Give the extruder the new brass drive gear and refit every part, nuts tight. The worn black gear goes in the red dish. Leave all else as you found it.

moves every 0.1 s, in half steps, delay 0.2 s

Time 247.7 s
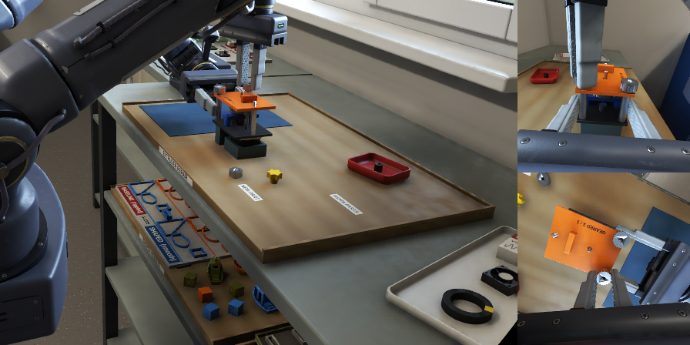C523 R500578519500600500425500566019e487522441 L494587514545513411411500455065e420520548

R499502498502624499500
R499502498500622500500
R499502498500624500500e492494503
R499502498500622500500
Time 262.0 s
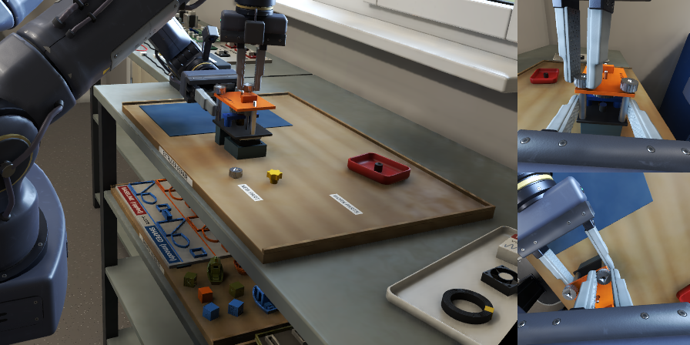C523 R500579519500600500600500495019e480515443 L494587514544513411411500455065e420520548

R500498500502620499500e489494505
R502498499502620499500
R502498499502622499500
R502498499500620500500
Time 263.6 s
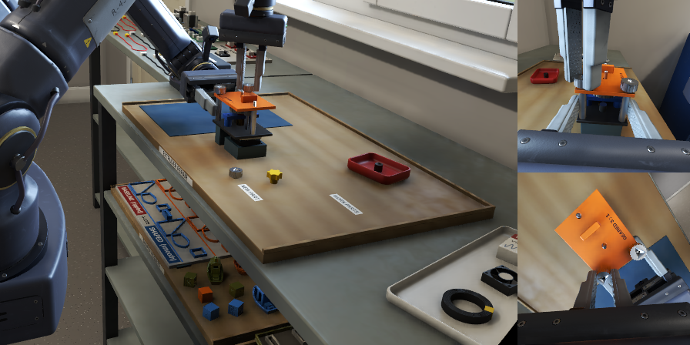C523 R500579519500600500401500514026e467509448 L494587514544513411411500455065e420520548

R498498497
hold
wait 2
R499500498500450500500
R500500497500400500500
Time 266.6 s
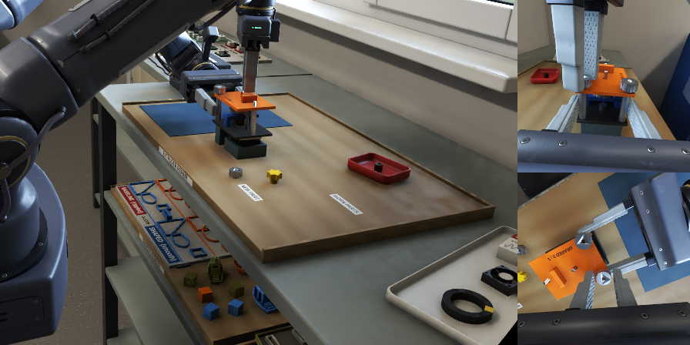C523 R500579519500600500479500598026e486521442 L494587514545513411411500455065e420520548

R498498497501430502500
R500498497501472502500
hold
hold
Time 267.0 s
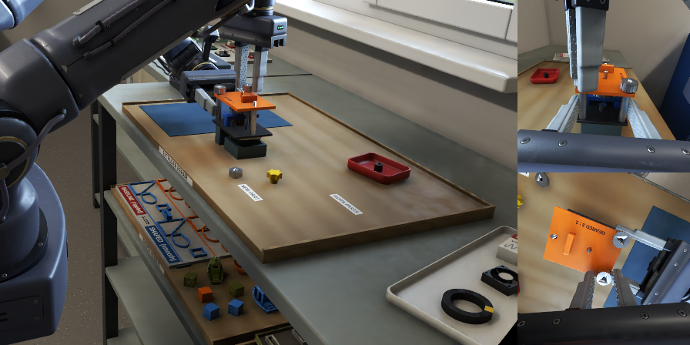C523 R500579519500600500418500557026e487523441 L494587514545513411411500455065e420520548

hold
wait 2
R499500498502550499500
R499500498502598499500e496494501
R499500498500618500500
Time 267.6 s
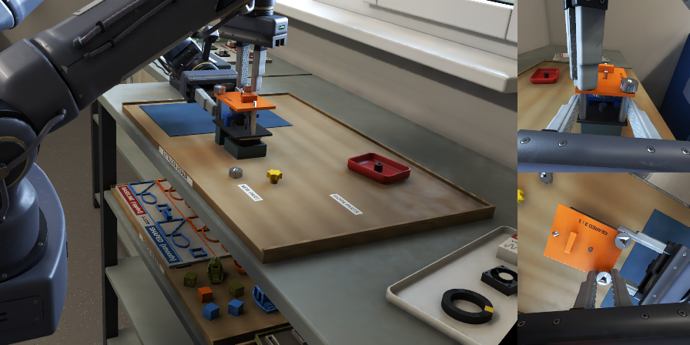C523 R500579519500600500425500566019e487522441 L494587514545513411411500455065e420520548

R499500498500618500500
R500500497500620500500
R500500497500618500500e492494503
R500500497499620498500
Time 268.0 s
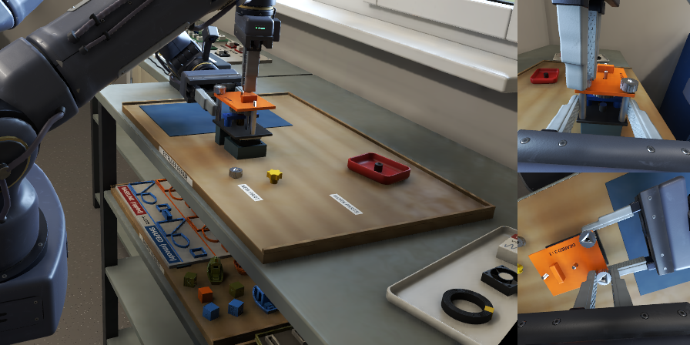C523 R500579519500600500491500600019e486520441 L494587514545513411411500455065e420520548

R500500497499622498500
R499500498500618500500
R499500498500620500500
R499500498500620500500
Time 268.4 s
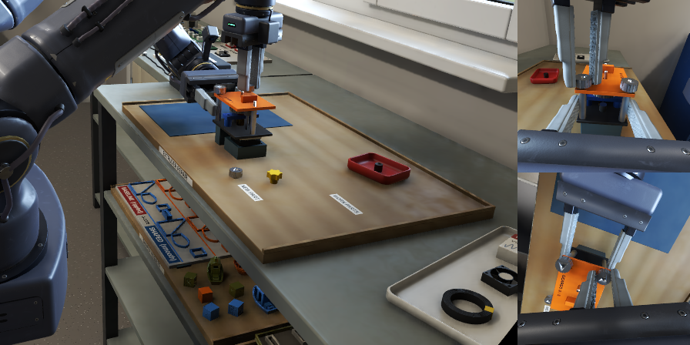C523 R500579519500600500571500570019e483518442 L494587514545513411411500455065e420520548

R500500497500620500500e492494506
R500500497500620500500
R500500497500618500500
R499500498500618500500
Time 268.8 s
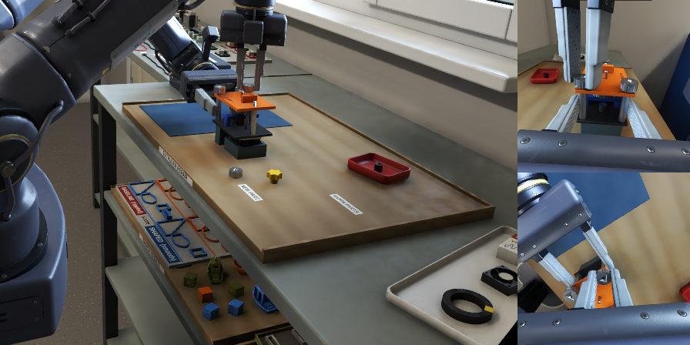C523 R500579519500600500599500489019e480515443 L494587514545513411411500455065e420520548

R499500498500620500500
R499500498500618500500
R499500498500618500500e489496505
R500500497500618500500
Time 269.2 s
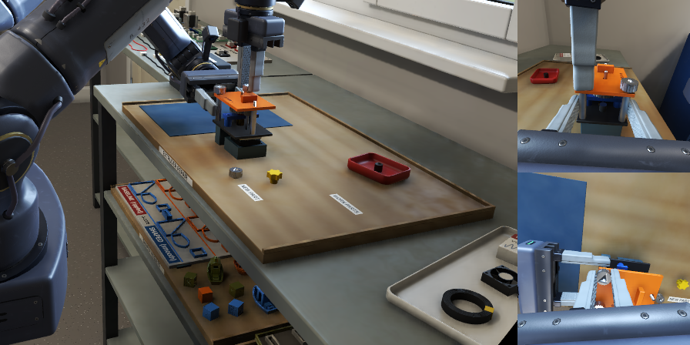C523 R500579519500600500546500411019e476512444 L494587514545513411411500455065e420520548

R500500497500620500500
R500500497500620500500
R499500498499622498500
R499500498500620500500
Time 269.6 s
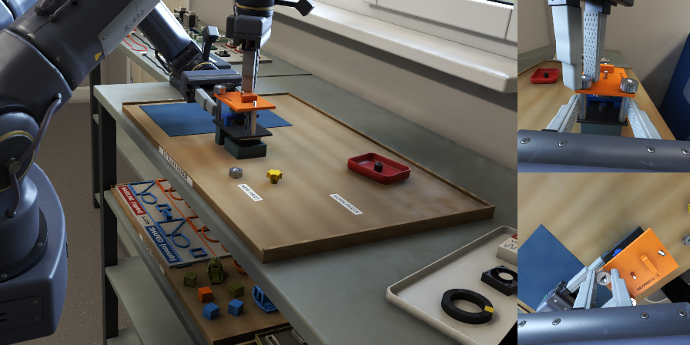C523 R500579519500600500472500404019e474511445 L494587514545513411411500455065e420520548

R499500498502614499500
R499498498502574499500
R499498498
R500498497500506500500
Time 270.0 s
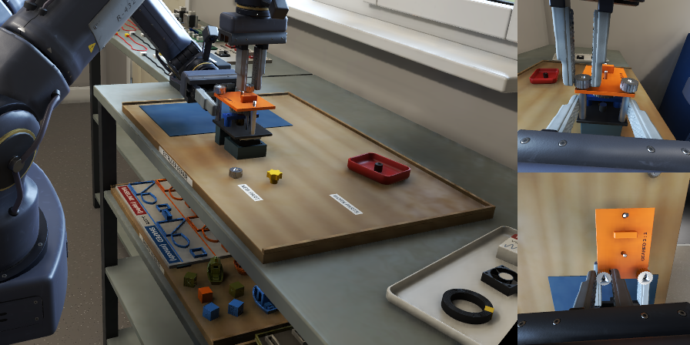C523 R500579519500600500409500458020e469509447 L494587514544513411410500456065e420520548

hold
R500498497500504500500
R500498497500524500500
R500498497500542500500
